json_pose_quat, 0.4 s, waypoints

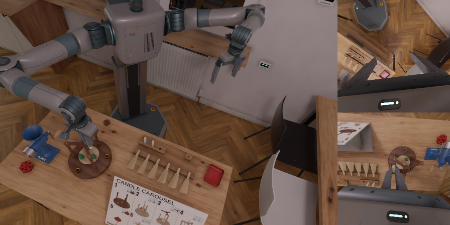R 545 -425 295, 0 1 -100, -80 -60 0, 13. L 499 317 406, 0 0 -100, 0 100 0, 128. Base. Camera 1081 -379 1185, -50 33 -80, 44 89 10
{"right": {"position": [0.545, -0.425, 0.295], "rotation": [0.003, -0.895, 0.447, 0.002], "gripper": 0.013}, "left": {"position": [0.499, 0.317, 0.406], "rotation": [0.001, 0.000, -1.000, 0.001], "gripper": 0.128}, "base": [0.000, 0.000, 0.000]}

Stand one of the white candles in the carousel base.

{"right": {"position": [0.534, -0.522, 0.195], "rotation": [0.000, -0.895, 0.447, 0.000], "gripper": 0.009}, "left": {"position": [0.499, 0.317, 0.405]}}
